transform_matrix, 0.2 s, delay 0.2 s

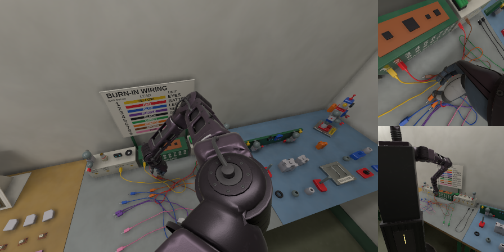R 405 -270 111, 32 42 -85, -48 -70 -52, 20, tips 12 23 104, 20 55 105, 6 56 106, -8 34 56, -18 33 50. Base. Head -60 46. Camera 91 -73 794, 35 -60 -72, -87 -50 0
matrix: 0.817 -0.482 0.317 0.405 -0.576 -0.703 0.416 -0.270 0.023 -0.523 -0.852 0.111; gripper: 0.020; thumb: 0.012 0.023 0.104; index: 0.020 0.055 0.105; middle: 0.006 0.056 0.106; ring: -0.008 0.034 0.056; little: -0.018 0.033 0.050
base: 0.000 0.000 0.000
head: -1.046 0.804

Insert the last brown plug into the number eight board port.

matrix: 0.980 -0.163 0.111 0.397 -0.185 -0.954 0.236 -0.275 0.067 -0.252 -0.966 0.110; middle: 0.005 0.057 0.106
head: -1.044 0.805
